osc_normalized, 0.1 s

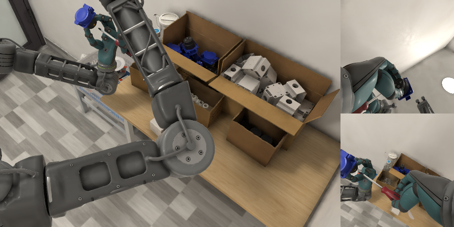R 505 -77 1031, -25 12 -96, 97 4 -25, 18, tips 15 31 123, 20 64 125, 4 63 125, -12 61 121. L 514 87 1021, -42 8 90, -90 0 -43, 27, tips 14 -25 124, 24 -67 125, 7 -68 125, -11 -44 56. Base. Camera 91 -573 1579, 46 39 -80, 65 -76 0

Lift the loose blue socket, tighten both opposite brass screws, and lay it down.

[0.010, -0.006, 0.000, -0.002, -0.136, 0.021, 0.93, 0.000, 0.000, 0.000, 0.000, 0.000, 0.000, 0.000, 0.000, 0.000, 0.000, 0.000, 0.000, -0.003, -0.001, -0.001, 0.006, 0.121, 0.001, 0.75, 0.000, 0.000, 0.000, 0.000, 0.000, 0.000, 0.000, 0.000, 0.000, 0.000, 0.000, 0.000, 0.000, 0.000, 0.000]
